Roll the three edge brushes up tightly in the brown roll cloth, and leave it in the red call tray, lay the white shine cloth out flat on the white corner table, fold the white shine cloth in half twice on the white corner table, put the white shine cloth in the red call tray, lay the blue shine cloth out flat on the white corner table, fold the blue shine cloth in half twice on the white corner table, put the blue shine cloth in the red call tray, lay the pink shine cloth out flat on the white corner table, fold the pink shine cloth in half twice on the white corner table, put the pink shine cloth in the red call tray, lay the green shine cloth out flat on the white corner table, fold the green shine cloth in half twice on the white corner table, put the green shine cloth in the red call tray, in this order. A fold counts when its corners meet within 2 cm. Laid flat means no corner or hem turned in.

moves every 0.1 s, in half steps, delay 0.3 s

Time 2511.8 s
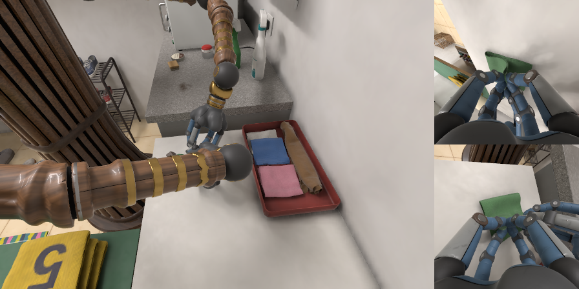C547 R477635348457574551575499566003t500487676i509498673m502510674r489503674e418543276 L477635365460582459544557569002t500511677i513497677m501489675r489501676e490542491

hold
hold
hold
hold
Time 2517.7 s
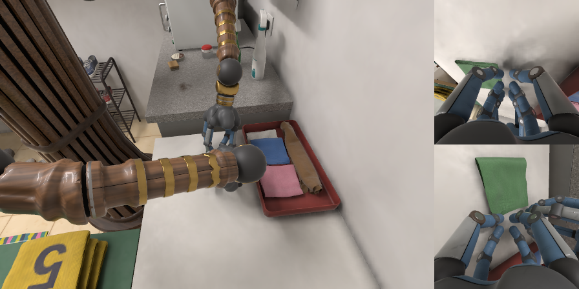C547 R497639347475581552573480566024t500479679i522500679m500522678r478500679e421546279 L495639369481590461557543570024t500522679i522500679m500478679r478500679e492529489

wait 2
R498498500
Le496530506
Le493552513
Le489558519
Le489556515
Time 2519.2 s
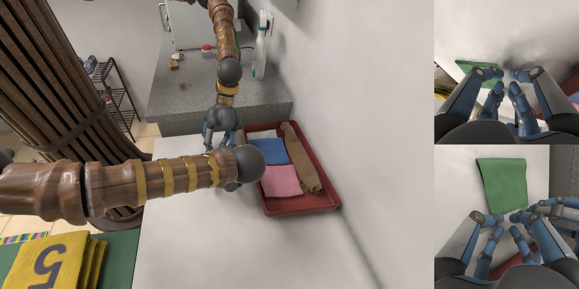C547 R496639347475581552573480566024t500479679i522500679m500522678r478500679e421546279 L495639369481590461557543570024t500522679i522500679m500478679r478500679e490541494

R506486498 L500480506
R504482496 L498482506t500502500i503500500m500497500r498500500
R502478496 L495486508t500505500i505500500m500495500r495500500
R502474496 L489490509502500498500
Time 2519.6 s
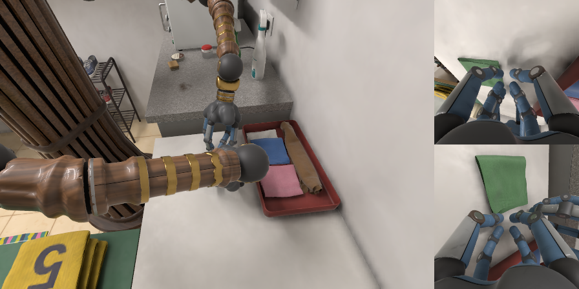C547 R498638347475581552573480566025t500478679i522500679m500523679r477500679e422544280 L496635370481590461557543570026t500523679i522500679m500477679r477500679e490539496

R502478496 L481492512502500494500
R500482496t500497500i503500500m500502500r498500500 L475494512501500492500
R498488500498500498500t500492500i508500500m500508500r492500500 L467494515503502492500e502478502
R496492502t500488500i512500500m500512500r488500500 L461494515503502492500e504472496
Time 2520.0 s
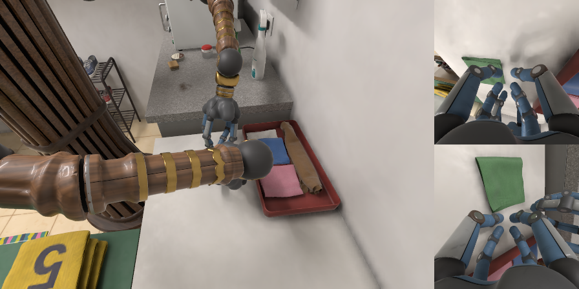C547 R499633346475581552573480566025t500478679i523500679m500523679r477500679e422542279 L494633372482590461557542570035t500527679i527500678m500473679r473500679e490536498

R494494502496500496500 L457494515503502490500e502476500
R492494503494498496500 L455494516505504488500e502482498
R490492505492498495500 L453494514505504486500e504480494
R489494507490498495500 L449496514505502486500e505478486
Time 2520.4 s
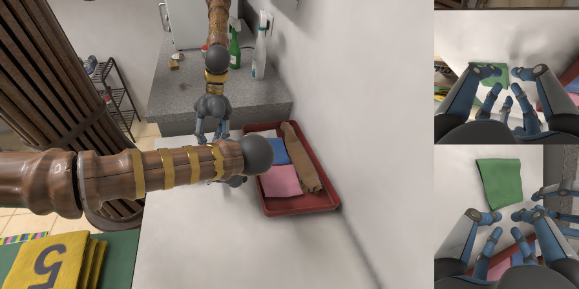C547 R499631345476582551573481566043t500468679i531500679m500531678r469500679e421540278 L487632375488592463561536571036t500528679i527500679m500473679r472500679e490531499

R488494505487498493500e502474498 L449498512505502486500
R488494505487498493500e506470502 L451498510505504486500
R486496505487498493500 L450498508505504486500
R485498507485498493500 L452498506505504486500t500502500i503500500m500497500r498500500
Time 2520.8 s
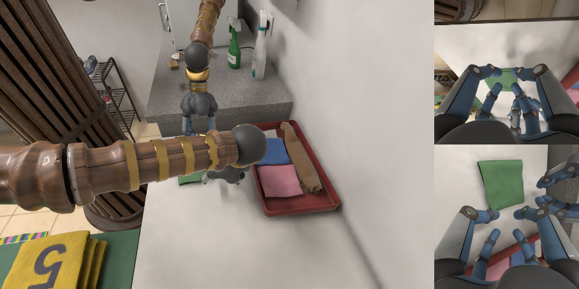C547 R498631346478587545571483568050t500465679i535500679m500535679r465500679e421535277 L477631378497594466566527570036t500528679i527500679m500473679r472500679e491526497

R486494505485498491500 L454498504505502486500t500505500i505500500m500495500r495500500
R485494507485498491500 L454500502505502486500
R484496505487498493500 L454500502507504485500
R485496507487498493500 L452500500507504483500
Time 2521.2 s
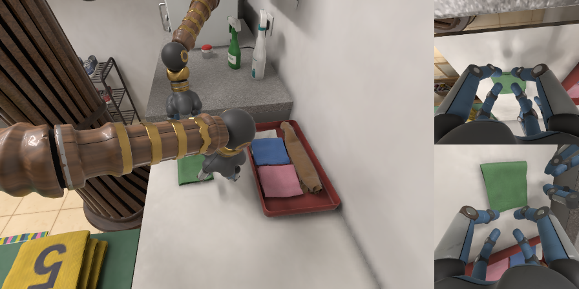C547 R495630347483592535569486571050t500465679i535500679m500535679r465500679e420528276 L467631379507595469570517569038t500529679i528500678m500471679r471500679e492526492

R487498507488498495500 L450500498505502484500
R487498507490498495500t500497500i503500500m500502500r498500499 L450500498505502484500i501500500
R485498507492498495500t500494500i506500500m500506500r494500499e507478507 L450502500507504481500
R485498507492498495500e507480507 L450502498507504481500e501508418
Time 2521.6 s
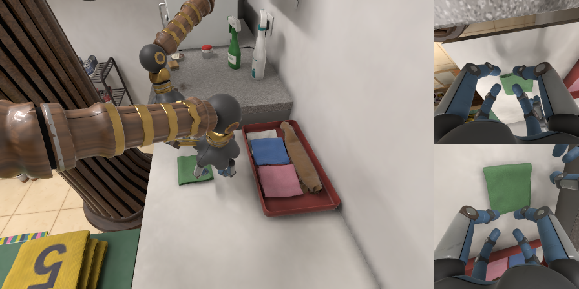C547 R492630348488596525567489573050t500465679i535500679m500535679r465500679e421522276 L458631379518595473573506568046t500533679i532500679m500468679r467500679e493529482

R483498507492498497500r496500500e507484507 L452500498507504481500
R483498509492500497500 L454498498507504483500
R481502512492500497500 L454502502507502483500
R481500510492498495500 L458500501505502484500t500502500i502500500m500497500r498500500
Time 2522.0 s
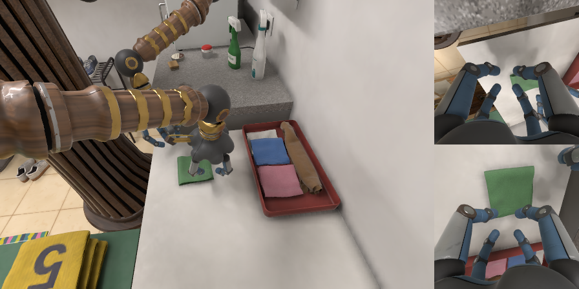C547 R490630349491598518566492575061t500460679i540500679m500540679r460500678e422516277 L448631379530593476575493566046t500533679i533500679m500468679r467500679e493531464

R479500510492498495500 L460500501505502484500t500504500i504500500m500496500r496500500
R479500512492498497500 L460500501505504484500
R481500512494498496500 L460500501507504481500
R481500510494500496500 L460500501507502481500
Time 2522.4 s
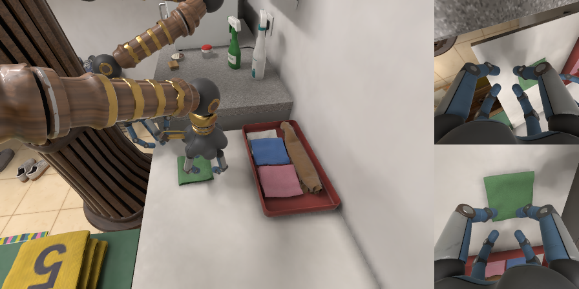C547 R486630350494599512565495576062t500459679i541500679m500541679r460500678e422512278 L439631379540589479575481564048t500534679i534500679m500466679r466500679e491536447

R481500510492500497500 L460502501507502483500e467516418
R483502509492498497500 L462502503505504484500e463496413
R483500511494498496500 L464500503505504484500e456484407
R483500509496500498500 L468500503505502484500e453482409
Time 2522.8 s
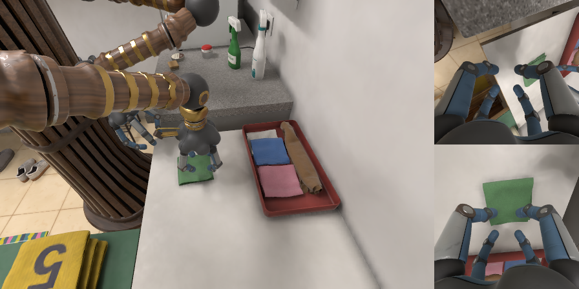C547 R482631352497600507564497577062t500459679i541500679m500541679r460500678e423509280 L431631379551584482573469561054t500537679i537500679m500464679r463500679e484541428

R485500507496500498500 L472500502505502486500e454486423
R489500507496500498500 L474498502505502488500e461490439
R491500507496498498500 L480500504503502492500e468488454
R493500507 L486500503502500494500e477488468
